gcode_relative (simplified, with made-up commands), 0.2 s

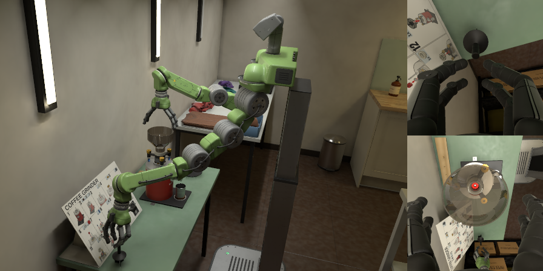R 544 61 1151, 0 0 -100, -100 0 0, 126, tips 18 -81 143, 18 81 143, -18 81 143, -18 -81 143. L 515 614 849, 8 22 -97, -94 34 0, 23, tips 18 20 146, 18 -20 146, -18 -20 147, -18 20 146. Base. Camera -53 1595 1811, 21 -89 -40, -96 -26 7

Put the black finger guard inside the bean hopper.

T2 G91 G1 X-0.7 Y0.3 Z0.6 A0.0 B0.0 C0.0 S23.6
